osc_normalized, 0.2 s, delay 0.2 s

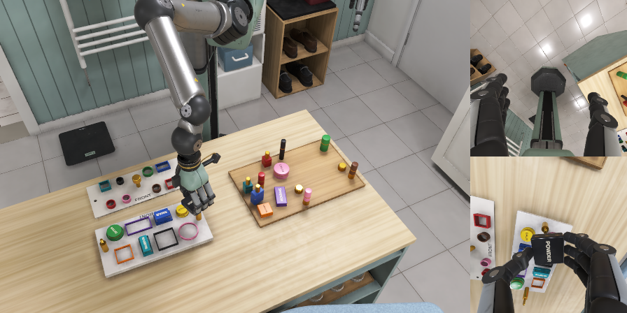R 102 -763 134, 2 -5 -100, 84 -55 4, 47, tips 0 -33 145, 23 32 147, 0 32 147, -23 32 147. L 484 29 315, 0 0 -100, 0 -100 0, 126, tips 0 76 145, 23 -74 147, 0 -74 147, -23 -74 147. Base. Camera 378 -1433 1122, -15 65 -75, 97 23 0

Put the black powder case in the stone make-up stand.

[-0.149, -0.173, -0.090, -0.005, -0.008, -0.205, 0.49, 0.000, 0.000, 0.000, 0.000, 0.000, 0.000, 0.000, 0.000, 0.000, 0.000, 0.000, 0.000, 0.000, 0.000, 0.000, 0.000, 0.000, 0.000, -1.00, 0.000, 0.000, 0.000, 0.000, 0.000, 0.000, 0.000, 0.000, 0.000, 0.000, 0.000, 0.000, 0.000, 0.000, 0.000]
